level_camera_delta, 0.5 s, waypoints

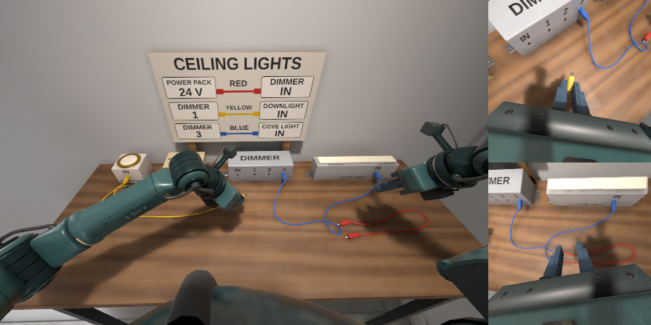R 346 357 313, -15 86 48, 95 0 30, 26. L -18 431 331, 41 84 35, 64 0 -76, 11. Base. Head -12 42. Camera 512, 0 67 74, 100 0 0

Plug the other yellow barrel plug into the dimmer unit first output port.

R500500500 L540508547500432500489 B500500500
